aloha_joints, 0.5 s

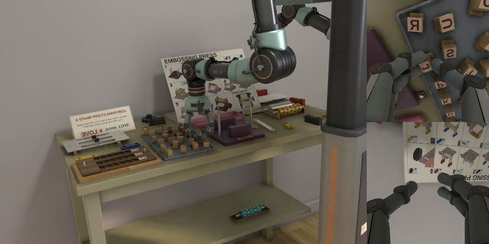R joints -25 2 140 0 -61 -87, 454 -243 298, 82 -1 -58, 2 100 1, 29, tips 0 -24 146, 12 22 147, -12 22 147. L joints -16 -3 104 -2 -88 -129, 328 222 39, 0 -1 -100, 63 78 0, 9, tips 0 13 145, 12 -11 146, -12 -15 147. Torso joints 930. Base. Camera -606 1045 479, 74 -60 -30, -64 -76 -7
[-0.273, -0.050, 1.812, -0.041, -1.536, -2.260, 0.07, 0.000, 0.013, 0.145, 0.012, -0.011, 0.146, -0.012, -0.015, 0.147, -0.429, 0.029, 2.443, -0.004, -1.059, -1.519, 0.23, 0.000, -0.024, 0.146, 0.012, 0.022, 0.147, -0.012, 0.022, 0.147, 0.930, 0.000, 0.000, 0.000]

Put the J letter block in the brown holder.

[-0.231, 0.101, 1.923, 0.112, -1.690, -1.994, 0.00, 0.000, 0.007, 0.143, 0.012, -0.007, 0.144, -0.012, -0.007, 0.144, -0.427, 0.019, 2.443, -0.007, -1.060, -1.528, 0.23, 0.000, -0.024, 0.146, 0.012, 0.022, 0.147, -0.012, 0.022, 0.147, 0.930, 0.000, 0.000, 0.000]
